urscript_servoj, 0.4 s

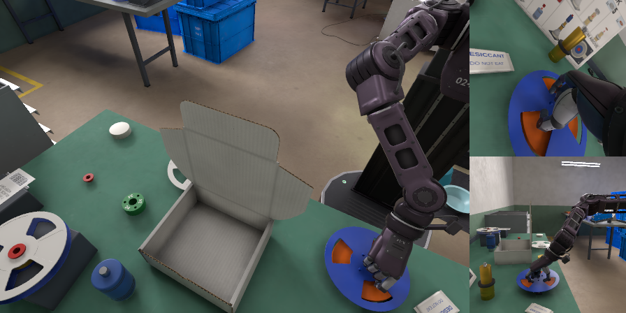R joints 91 13 -122 77 -125 46 -100, 608 -9 29, 0 -4 -100, 99 12 -1, 21, tips 12 16 91, 14 62 92, 5 37 57, -8 35 50, -18 34 45. Torso joints 616. Base. Camera 940 -136 617, -52 -42 -74, -61 79 -1
servoj([1.5878, 0.2323, -2.1300, 1.3406, -2.1753, 0.8095, -1.7386])
rq_move(189)
set_thumb([0.012, 0.016, 0.091])
set_index([0.014, 0.062, 0.092])
set_middle([0.005, 0.037, 0.057])
set_ring([-0.008, 0.035, 0.050])
set_little([-0.018, 0.034, 0.045])
set_torso([0.616])
set_base([0.000, 0.000, 0.0000])

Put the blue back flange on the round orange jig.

servoj([1.5876, 0.2314, -2.1300, 1.3392, -2.1744, 0.8094, -1.7392])
rq_move(139)
set_thumb([0.010, 0.002, 0.097])
set_index([0.013, 0.079, 0.101])
set_middle([0.005, 0.037, 0.060])
set_ring([-0.008, 0.035, 0.052])
set_little([-0.018, 0.034, 0.046])
set_base([0.000, 0.000, 0.0001])
